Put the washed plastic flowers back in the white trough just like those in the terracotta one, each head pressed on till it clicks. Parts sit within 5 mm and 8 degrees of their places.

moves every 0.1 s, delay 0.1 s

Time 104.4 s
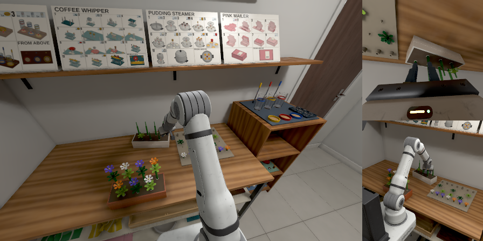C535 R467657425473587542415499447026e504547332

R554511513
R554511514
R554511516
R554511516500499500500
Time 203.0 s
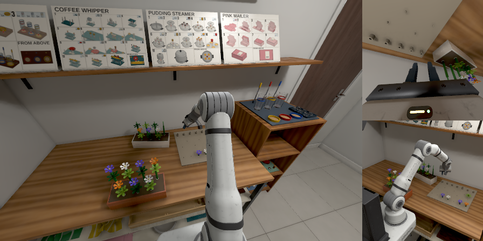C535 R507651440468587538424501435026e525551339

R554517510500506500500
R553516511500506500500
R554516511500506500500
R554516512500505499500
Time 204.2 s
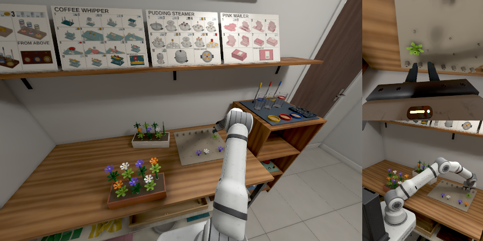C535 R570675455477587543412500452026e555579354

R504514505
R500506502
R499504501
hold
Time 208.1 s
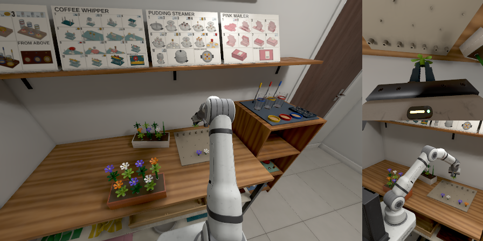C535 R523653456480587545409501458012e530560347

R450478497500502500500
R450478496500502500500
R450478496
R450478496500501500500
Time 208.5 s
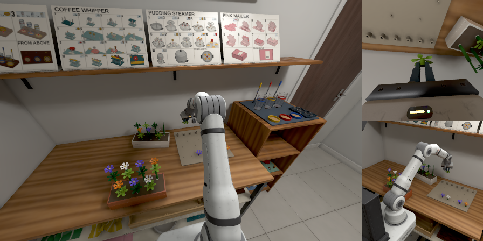C535 R501643454482587545408501460012e520555343

R450479496500502500500
R449480496
R449482496500501500500
R449486496
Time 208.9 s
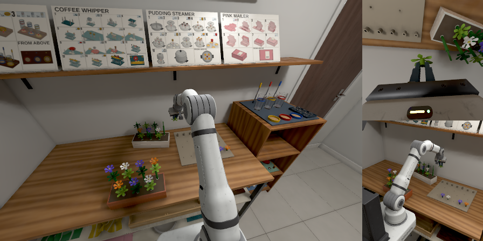C535 R480635453483587546407502462012e510553340

R450491496500501501500
R458500497
R470508498
R484512499
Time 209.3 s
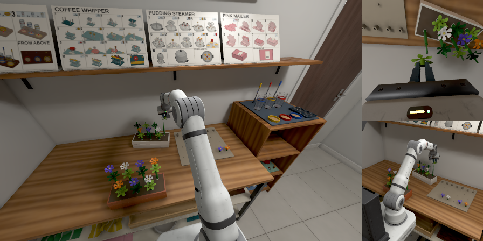C535 R461633452483587546407501463012e501556340

R494510499
R499506499
R500504500
R500502500
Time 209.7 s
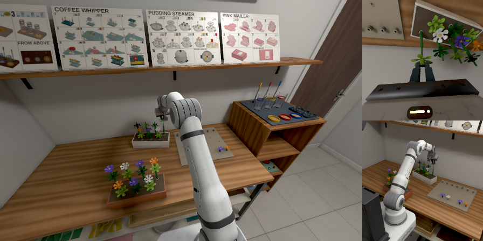C535 R458637451483587546407501463012e498557340

hold
hold
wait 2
R500501500
R501502501
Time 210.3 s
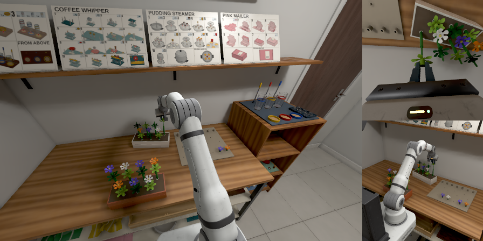C535 R459637451483587546407501463012e498558341

R501504501500500501500
R500505501
R500505500
R500504500
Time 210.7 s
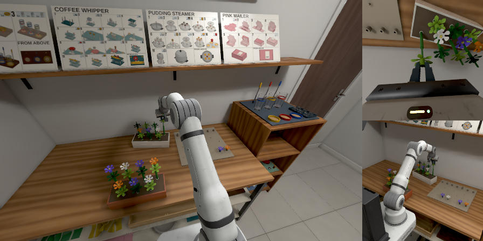C535 R459639452482587546407500463012e498558341

R500503499
hold
hold
R500499500
hold
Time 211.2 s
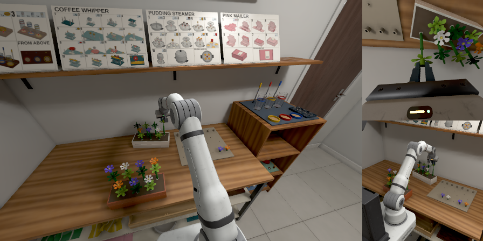C535 R459640452482587546407500463012e498559341

R500502500
R500505500
R500510500
R500515500
R500517500
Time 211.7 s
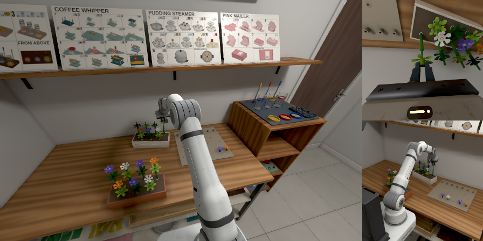C535 R459642452482587546407500463012e498559342

R500517499
R500514499
R500510500
R500505500500500500514
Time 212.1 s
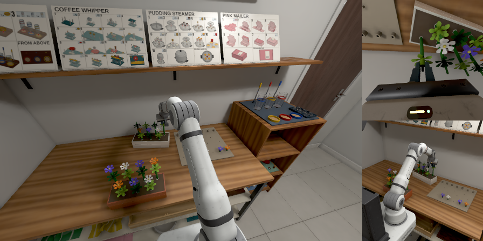C535 R459649452482587546407500463012e498561344

hold
hold
hold
hold
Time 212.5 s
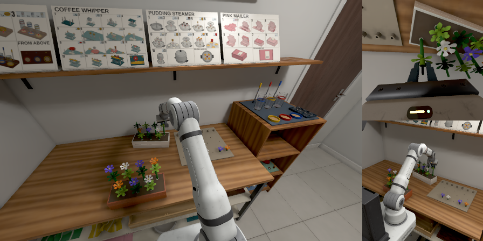C535 R459650452482587546407500463023e497562344

hold
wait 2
R502494496
R504487490500500500523
R509476481500498500500
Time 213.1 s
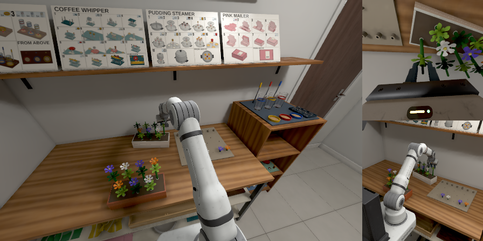C535 R459649450482587546407500463026e498561343

R513470472501495500500
R519471466501490501500
R524480462501485501500
R529494466501483501500
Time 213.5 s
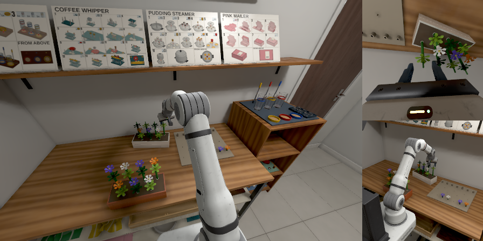C535 R465638439476586545411500454049e503549334

R530506470501482500500
R530513475501481500500
R529515479501481501500
R529515482501481501500
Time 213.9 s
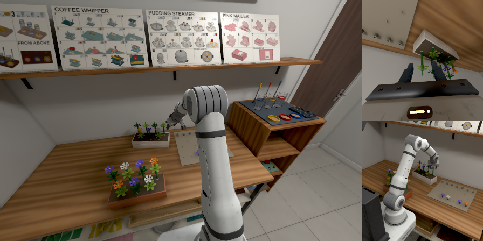C535 R478640427465585539426500433049e512541326

R529515484501482501500
R529515485501482501500
R529515486501481501500
R529515488500481501500
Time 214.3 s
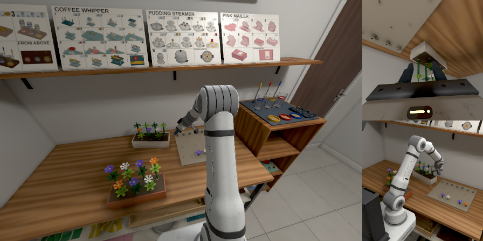C535 R490646420454583530446500416049e520541327

R529515489500481501500
R530515489501482501500
R530516489501482502500
R531517490500482502500
